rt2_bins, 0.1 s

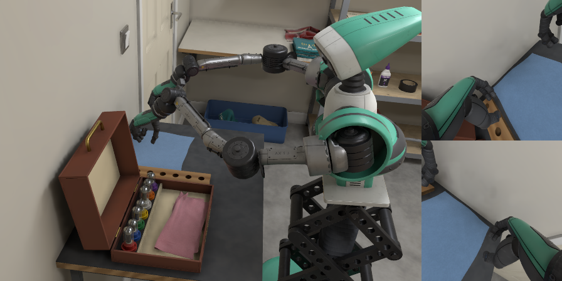R 691 -234 105, 0 0 -100, 100 10 0, 31, tips 15 24 125, 24 70 125, 6 70 125, -10 40 66, -22 39 60. L 682 -13 112, 0 -1 -100, -99 11 0, 31, tips 15 -23 124, 23 -70 125, 6 -70 125, -10 -40 66, -22 -40 59. Base. Camera 273 1226 931, 12 -84 -53, -98 -19 6

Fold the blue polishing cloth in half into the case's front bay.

0 127 131 120 128 124 128 117 128 124 128 128 132 127 128 132 128 128 128 128 128 128 128 128 125 119 126 123 126 114 128 131 128 128 125 128 128 125 128 128 128 128 128 128 128 128 128 128
